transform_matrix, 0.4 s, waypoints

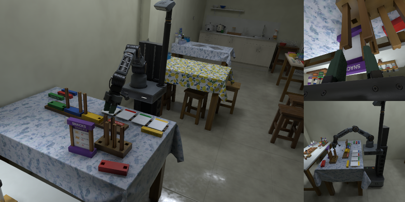R 686 140 232, 36 -10 -93, 24 97 -1, 34. Base. Camera 1620 806 839, -83 -36 -42, -43 90 8
matrix: -0.903 0.240 0.356 0.686 0.219 0.971 -0.101 0.140 -0.370 -0.013 -0.929 0.232; gripper: 0.034
base: 0.000 0.000 0.000

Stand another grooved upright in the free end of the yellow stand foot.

matrix: -0.930 -0.035 0.366 0.700 -0.035 0.999 0.008 0.173 -0.366 -0.006 -0.930 0.228
